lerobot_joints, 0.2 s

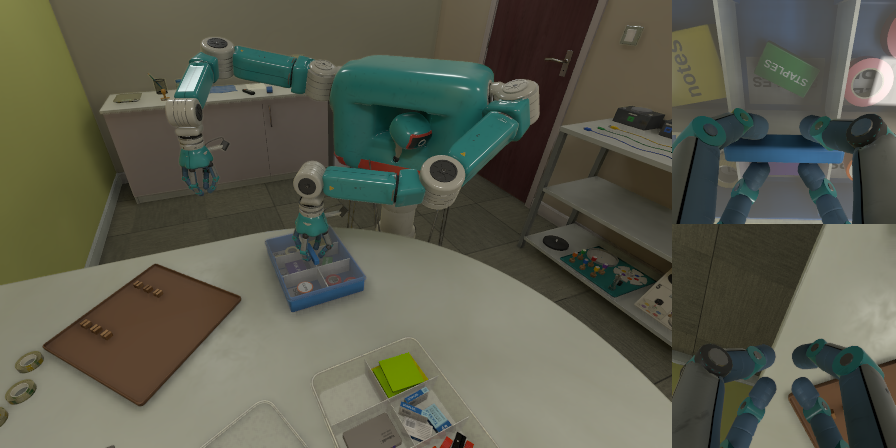R joints 82 88 -90 102 100 -73 5, 437 -447 177, 0 0 -100, 91 41 0, 22, tips 0 -18 123, 17 0 123, 0 17 123, -17 0 123. L joints 72 -4 -64 61 62 -90 -11, 424 -104 68, 1 -2 -100, -9 100 -2, 34, tips 0 24 122, 24 0 122, 0 -24 123, -24 0 123. Torso joints 426. Base. Camera 1033 277 645, -74 -37 -56, -46 89 0
{"right_j1.pos": 81.6, "right_j2.pos": 87.6, "right_j3.pos": -89.7, "right_j4.pos": 101.6, "right_j5.pos": 100.0, "right_j6.pos": -72.8, "right_j7.pos": 4.5, "right_grip.pos": 17, "right_thumb_x.pos": 0.0, "right_thumb_y.pos": -17.6, "right_thumb_z.pos": 122.9, "right_index_x.pos": 17.1, "right_index_y.pos": 0.0, "right_index_z.pos": 122.8, "right_middle_x.pos": 0.0, "right_middle_y.pos": 17.3, "right_middle_z.pos": 122.8, "right_ring_x.pos": -17.4, "right_ring_y.pos": 0.0, "right_ring_z.pos": 123.3, "left_j1.pos": 72.4, "left_j2.pos": -3.9, "left_j3.pos": -63.6, "left_j4.pos": 60.8, "left_j5.pos": 61.5, "left_j6.pos": -90.2, "left_j7.pos": -11.2, "left_grip.pos": 27, "left_thumb_x.pos": 0.0, "left_thumb_y.pos": 23.7, "left_thumb_z.pos": 122.2, "left_index_x.pos": 23.5, "left_index_y.pos": 0.0, "left_index_z.pos": 122.4, "left_middle_x.pos": 0.0, "left_middle_y.pos": -24.1, "left_middle_z.pos": 122.8, "left_ring_x.pos": -23.8, "left_ring_y.pos": 0.0, "left_ring_z.pos": 122.7, "t1.pos": 426.2, "forward.pos": 0.0, "left.pos": 0.0, "turn_left.pos": 0.0}

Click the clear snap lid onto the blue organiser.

{"right_j1.pos": 81.6, "right_j2.pos": 87.6, "right_j3.pos": -89.7, "right_j4.pos": 101.6, "right_j5.pos": 100.0, "right_j6.pos": -72.8, "right_j7.pos": 4.6, "right_grip.pos": 17, "right_thumb_x.pos": 0.0, "right_thumb_y.pos": -17.7, "right_thumb_z.pos": 122.9, "right_index_x.pos": 17.2, "right_index_y.pos": 0.0, "right_index_z.pos": 122.7, "right_middle_x.pos": 0.0, "right_middle_y.pos": 17.4, "right_middle_z.pos": 122.8, "right_ring_x.pos": -17.5, "right_ring_y.pos": 0.0, "right_ring_z.pos": 123.3, "left_j1.pos": 73.0, "left_j2.pos": -3.6, "left_j3.pos": -63.0, "left_j4.pos": 61.5, "left_j5.pos": 62.0, "left_j6.pos": -91.1, "left_j7.pos": -10.8, "left_grip.pos": 28, "left_thumb_x.pos": 0.0, "left_thumb_y.pos": 24.9, "left_thumb_z.pos": 122.2, "left_index_x.pos": 25.3, "left_index_y.pos": 0.0, "left_index_z.pos": 122.5, "left_middle_x.pos": 0.0, "left_middle_y.pos": -24.6, "left_middle_z.pos": 123.4, "left_ring_x.pos": -25.4, "left_ring_y.pos": 0.0, "left_ring_z.pos": 122.8, "t1.pos": 426.2, "forward.pos": 0.0, "left.pos": 0.0, "turn_left.pos": 0.0}
